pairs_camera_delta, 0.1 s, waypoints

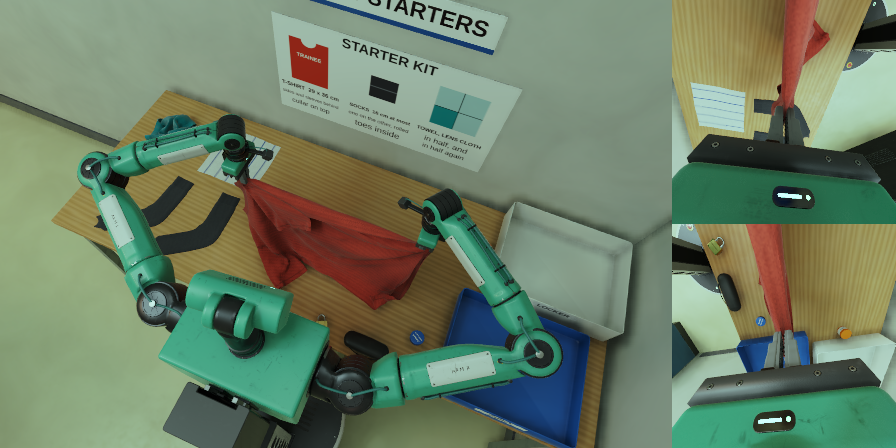R 246 57 1196, -3 47 88, 38 -81 44, 4. L -276 -138 1290, -2 48 88, -39 80 -45, 4. Base. Camera 2303, 3 -48 -88

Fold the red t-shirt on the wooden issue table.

R: position x=+1 y=-10 z=-18 rotation rx=+0.0 ry=-0.2 rz=+0.1 grip=-1 | L: position x=+0 y=-10 z=-19 rotation rx=+0.0 ry=-0.3 rz=-0.1 grip=-3 | base forward=+0 left=+0 turn_left=+0.1
